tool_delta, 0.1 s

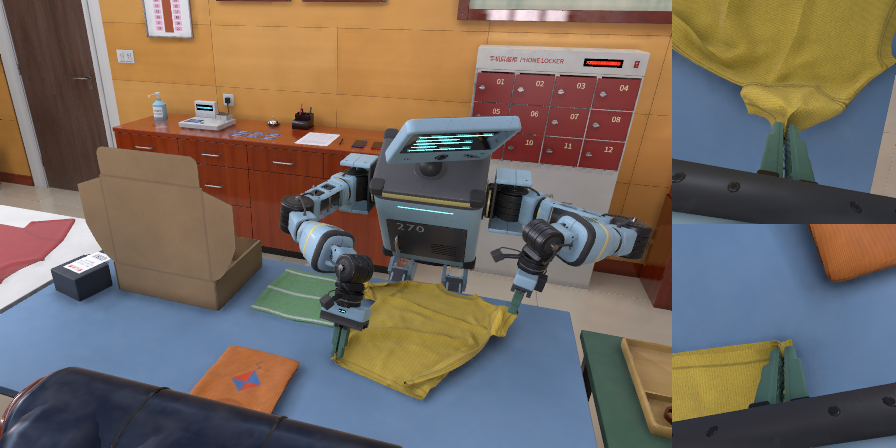R 14 756 925, -18 93 -33, -89 -1 46, 4. L 461 688 1020, -15 99 6, 47 1 88, 4. Base. Camera 1536, 0 41 91, 100 -1 0

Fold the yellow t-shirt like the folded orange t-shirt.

R500500500500500500501 L529501487499489500501 B500500500
